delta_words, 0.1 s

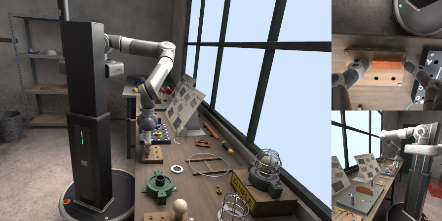R -66 483 865, 0 100 3, -14 -3 99, 74, tips 0 -50 176, 30 124 158, 0 48 178, -30 124 157. Base. Camera 531, 2 32 95, 100 -6 0

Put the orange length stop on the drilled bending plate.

R right 0 close 10t500504500i500499501m500496500r500499500 B500500500
